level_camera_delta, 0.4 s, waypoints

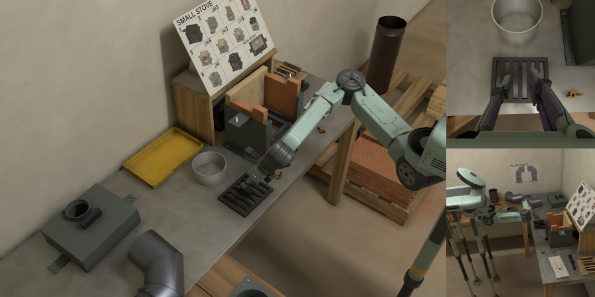R 48 1173 1015, -37 87 34, 67 0 74, 34. Base. Camera 1266, -3 71 71, 100 4 0

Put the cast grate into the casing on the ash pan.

R492553506499500501500
